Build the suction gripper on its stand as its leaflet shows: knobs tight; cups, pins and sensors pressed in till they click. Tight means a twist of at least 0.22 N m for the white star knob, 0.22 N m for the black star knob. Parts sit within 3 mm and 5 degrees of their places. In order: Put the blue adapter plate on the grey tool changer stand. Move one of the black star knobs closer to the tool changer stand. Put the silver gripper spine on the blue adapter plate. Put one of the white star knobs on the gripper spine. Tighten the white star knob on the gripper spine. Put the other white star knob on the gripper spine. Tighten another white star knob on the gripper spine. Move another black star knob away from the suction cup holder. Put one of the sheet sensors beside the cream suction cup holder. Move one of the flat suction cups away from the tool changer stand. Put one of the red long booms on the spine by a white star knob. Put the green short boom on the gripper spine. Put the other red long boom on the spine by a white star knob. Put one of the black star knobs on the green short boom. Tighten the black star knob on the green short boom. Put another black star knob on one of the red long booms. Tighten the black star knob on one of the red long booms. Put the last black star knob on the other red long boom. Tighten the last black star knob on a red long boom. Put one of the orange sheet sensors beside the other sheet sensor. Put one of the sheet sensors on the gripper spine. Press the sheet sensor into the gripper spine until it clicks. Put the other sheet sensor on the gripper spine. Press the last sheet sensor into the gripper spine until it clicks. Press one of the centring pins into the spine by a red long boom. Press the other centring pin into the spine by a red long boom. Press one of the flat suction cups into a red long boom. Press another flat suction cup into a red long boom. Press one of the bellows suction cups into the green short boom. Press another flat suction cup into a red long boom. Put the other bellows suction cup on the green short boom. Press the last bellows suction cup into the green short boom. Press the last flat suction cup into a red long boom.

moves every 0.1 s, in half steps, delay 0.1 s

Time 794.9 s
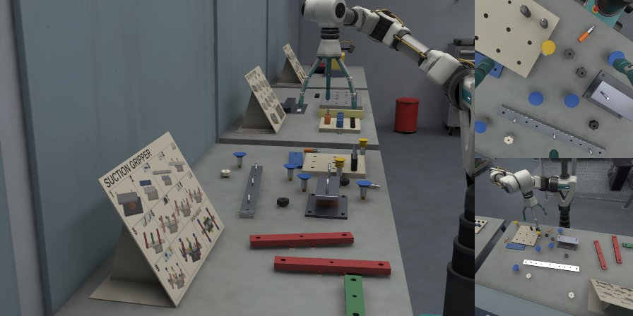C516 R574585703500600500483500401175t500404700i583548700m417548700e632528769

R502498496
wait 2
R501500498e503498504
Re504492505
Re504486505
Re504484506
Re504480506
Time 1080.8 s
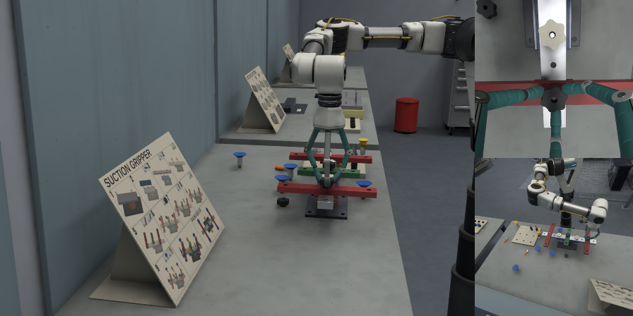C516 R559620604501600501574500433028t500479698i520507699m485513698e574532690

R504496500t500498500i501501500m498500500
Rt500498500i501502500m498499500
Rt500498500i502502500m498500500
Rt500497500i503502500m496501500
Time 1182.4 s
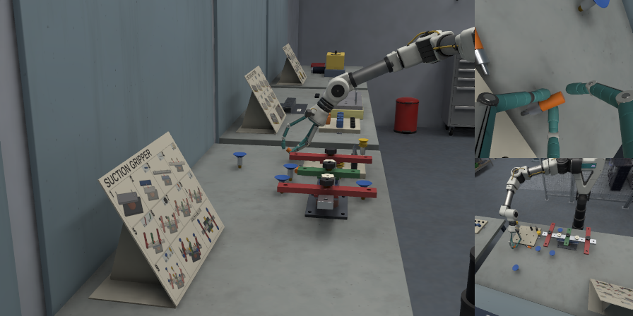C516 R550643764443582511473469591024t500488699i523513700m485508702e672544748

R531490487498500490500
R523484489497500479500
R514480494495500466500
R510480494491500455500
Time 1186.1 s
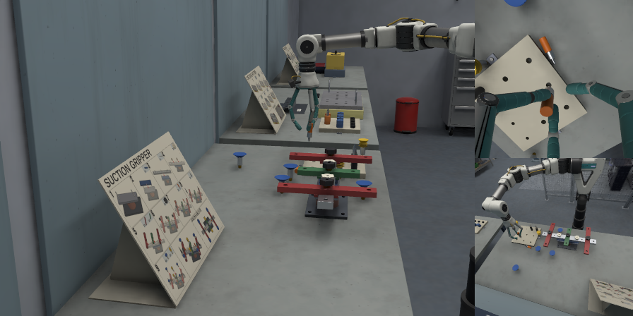C516 R564615746503600500481500598023t500488699i523513700m486508702e651534744

R515462355500528491500e479484492
R515464355499528493500e474486489
R517464356501528494500
R517466356501528494500
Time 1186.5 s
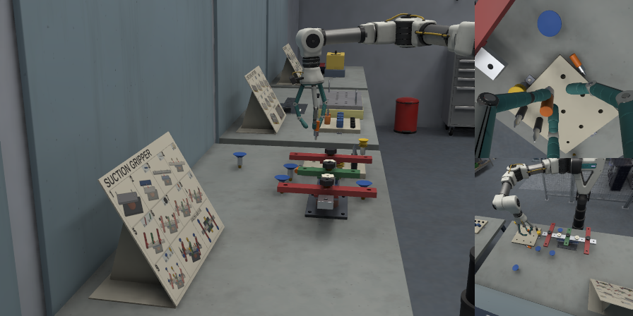C516 R566609722507600500498500600023t500488699i523513700m486508702e648531742

R517464356501528494500
R517466356502528492500
R515474360502530492500
R517488365502530492500
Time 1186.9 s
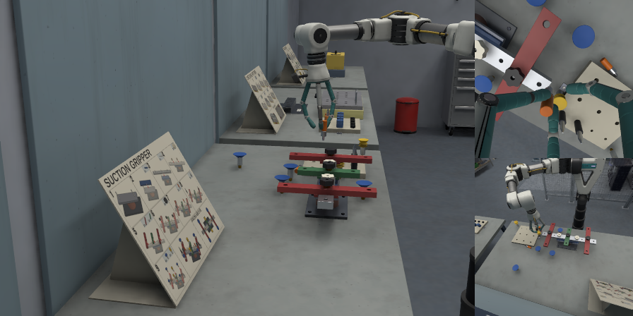C516 R569604699510599500514499599023t500488699i523513700m485508702e641528739

R513518386504530493500e449502472
R511542407504530493500
R508558441503526495500
R505558469502518496500
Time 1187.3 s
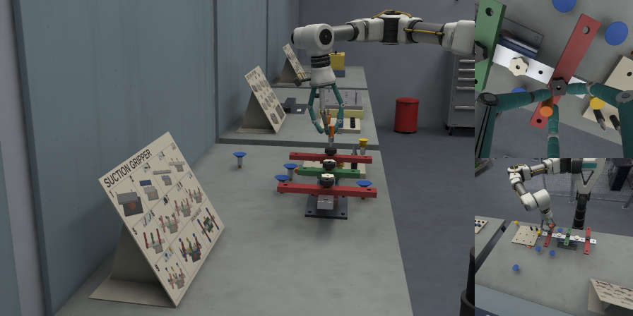C516 R571605679515599500531496595023t500488699i523513700m485507702e631528734

R504540488501510498500
hold
hold
hold
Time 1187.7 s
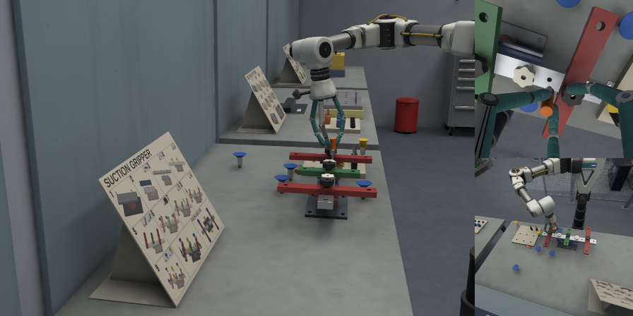C516 R572613675517599499539494592023t500488699i523513700m485507702e628531732

R501498498
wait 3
R501498498
hold
hold
R496504495501502503500
R490510493
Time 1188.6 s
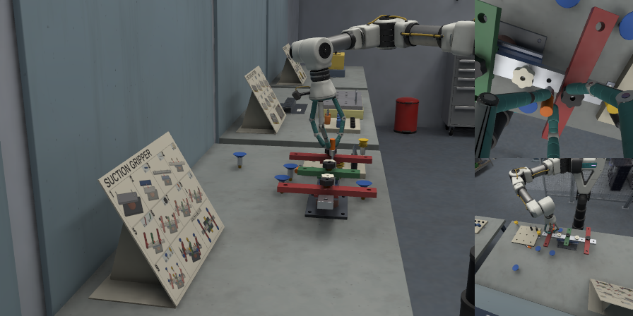C516 R572613675517599499539494592023t500488699i523513700m485507702e628532732

R490512493503502504500
R494512495
R500510496
R502510496
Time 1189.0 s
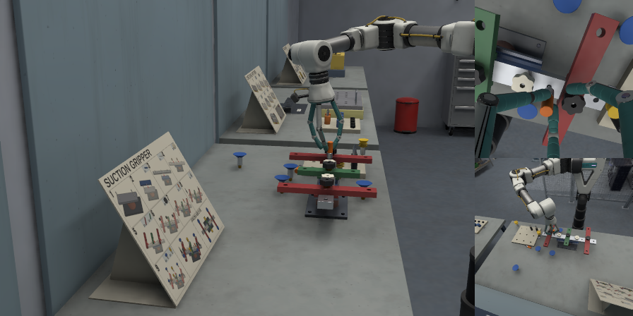C516 R570616675515599500540494592023t500488699i523513700m485507702e627532731

R504510497
R502510496
hold
hold
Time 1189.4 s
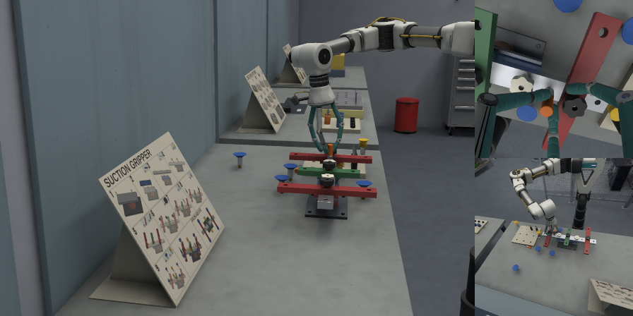C516 R570618675515599500540494592023t500488699i523513700m485507702e627533731

hold
hold
Rt500499500m504496499
Rt500500499m500500501
Rt500499500i501501500m499501500
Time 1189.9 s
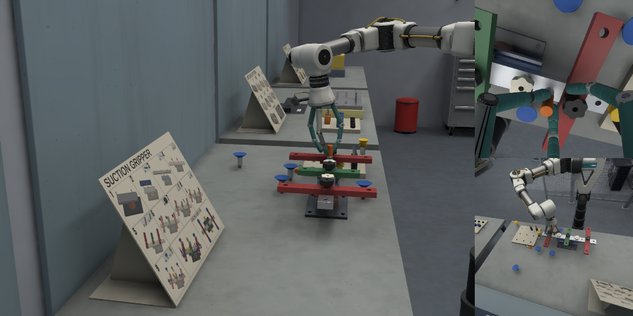C516 R570618675515599500540494592024t500488699i523513700m485508702e627533731

Rt500499500i502501500m498501500
Rt500498500i503502500m498501499
Rt500497500i503502500m497501499
Rt500491500i505503500m493504498
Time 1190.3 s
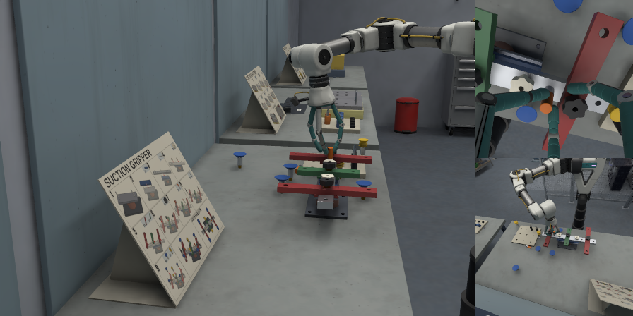C516 R570618675515599500540494592028t500486699i525514700m484509703e627533731

Ri503502500m495503498
Ri500500499m497502498
Ri497499500m501500499
R506500496500500504500i496498500
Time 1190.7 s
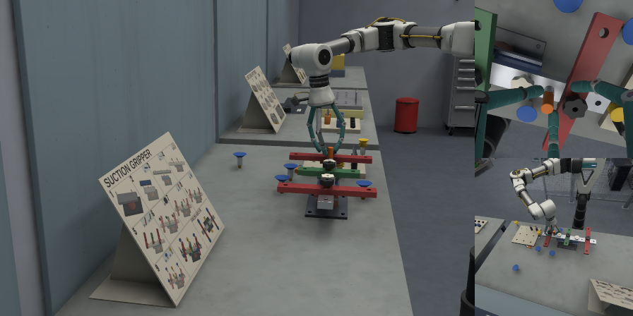C516 R570618675515599500540494592041t500477699i528516700m478512700e627533731

R513502491499500515500i496498500
R519504489500500522500i496498500
R522504487499500524500i496498500
R519502489499500520500i497498500
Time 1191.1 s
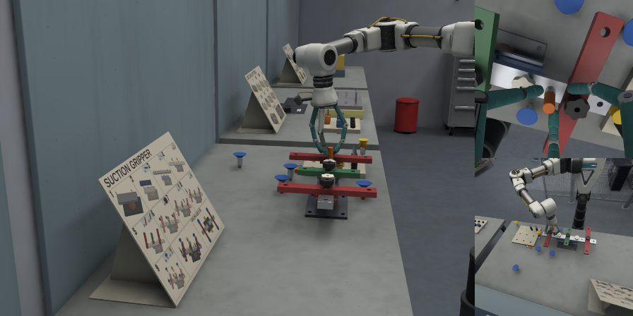C516 R571619674509600500540497592037t500477699i524514699m479512700e630533733

hold
Ri499499500
hold
hold
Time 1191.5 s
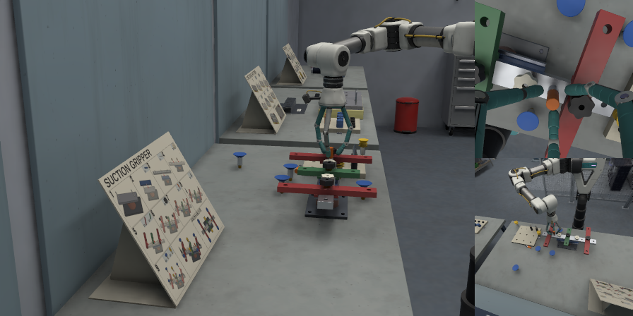C516 R573619673500600500540500592035t500477699i521512699m479512700e634534736

R502498496t500505500i495497500m506497499
Rt500510500i491495500m511494499
Rt500511500i490494500m511494500
Rt500502499i496498499m503498499
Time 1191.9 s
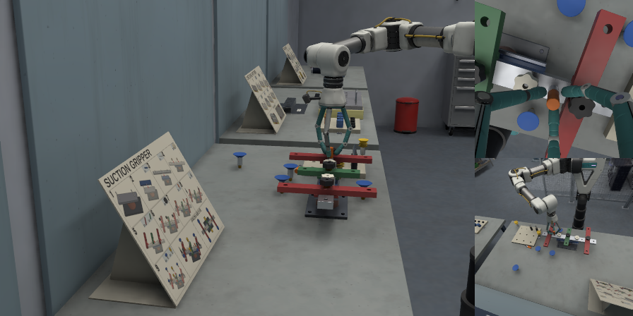C516 R573619673500600499540501592019t500484699i514508700m487508699e634534736

Rt500510496i486492494m513492494
Rt500520491i475485487m525485487
Rt500522491i473485487m527484487
Rt500517494i480488491m521488491
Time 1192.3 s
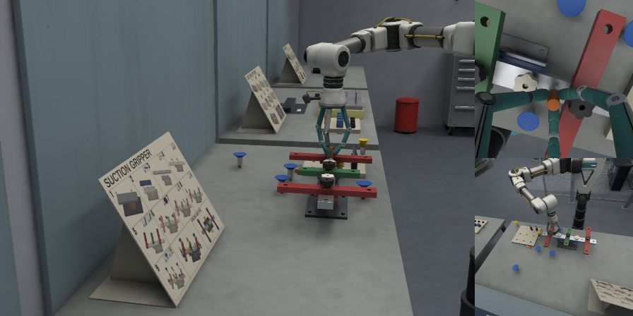C516 R573619673500600499540501592011t500488698i510506698m490506698e634534736

R502502496t500516495m521487491
R502512496
R502520496
R501526498t500517494i478487490m523486489
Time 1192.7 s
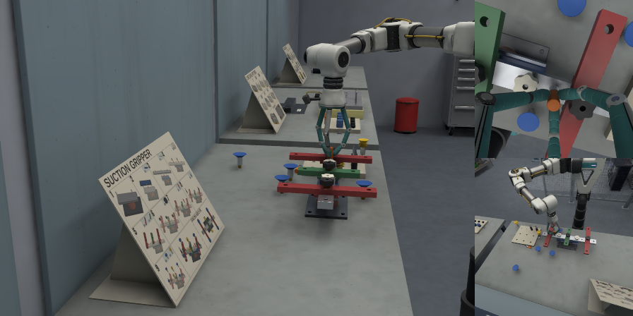C516 R572620673500600499540501592011t500488698i510506698m490506698e634534736

R503528499t500520492i475485488m526484487
R503528499t500523491i471483486m529483486
Rt500523491i470482485m531481485
R503524499
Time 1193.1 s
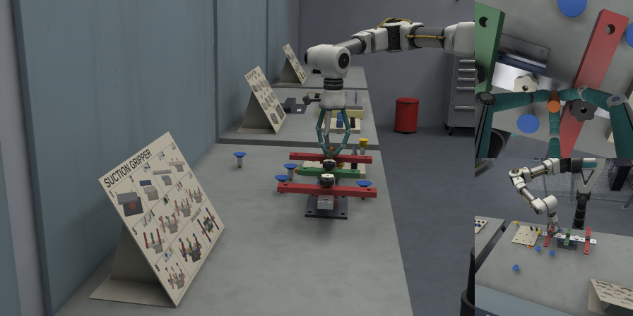C516 R572621673499600499540501592010t500489697i509507697m490507697e634534736

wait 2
R503506499
R503492499
R503488499
hold
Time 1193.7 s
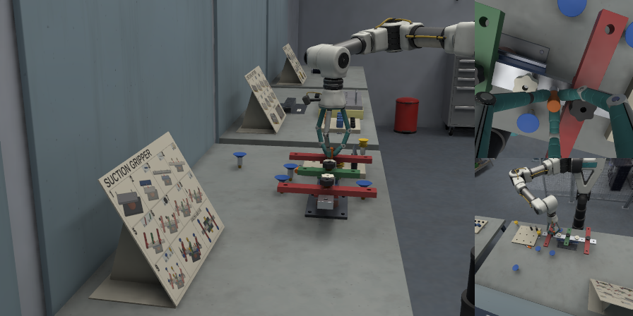C516 R572620673500600499540501592010t500489697i509506698m490507698e634534735

Rt500521492i474484487m527484486
Rt500516494i480488491m521488490
hold
hold
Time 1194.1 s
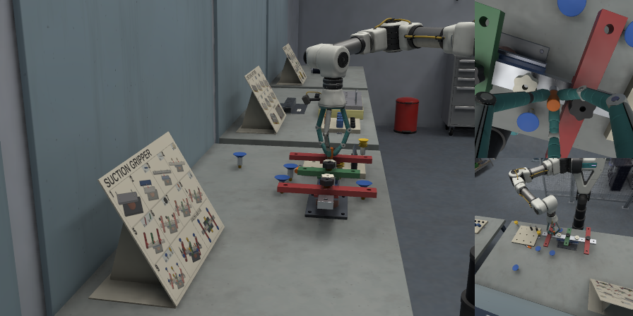C516 R572620673500600499540500592011t500488697i510506698m490506698e634534736

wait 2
R504490497
R504488497
Rt500518493i477487489m523486489
Rt500521492i474485487m526485487
Rt500523491i471483485m529483485
